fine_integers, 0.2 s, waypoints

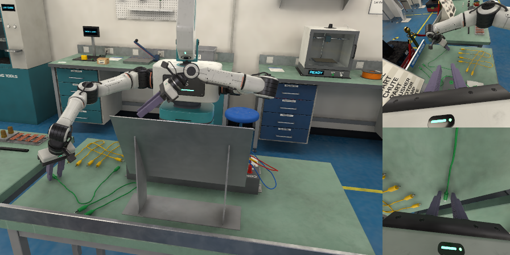R 547 -463 17, -24 -37 -90, 84 -55 1, 30. L 441 -110 292, 25 -73 -64, -95 -32 0, 30. Base. Camera 1542 287 725, -91 -16 -39, -18 98 3
54714,-46298,1745,25221,13600,-5778,3038,44054,-11006,29227,20054,-14409,9433,3039,0,0,0

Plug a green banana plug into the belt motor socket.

54709,-46301,1607,25219,13607,-5754,38,44050,-11007,29222,20052,-14410,9432,3039,-25,0,-1
